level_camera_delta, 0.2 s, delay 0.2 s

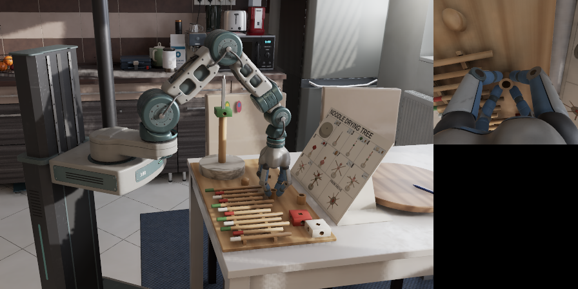R 201 643 1346, 1 100 0, 72 -1 -69, 28, tips 0 -22 158, 23 0 158, 0 25 158, -23 0 158. Base. Camera 1439, 0 34 94, 100 -1 0

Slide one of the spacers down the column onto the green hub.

R500500500500500500481t500515492i479500489m500478489r523500487 B500500500
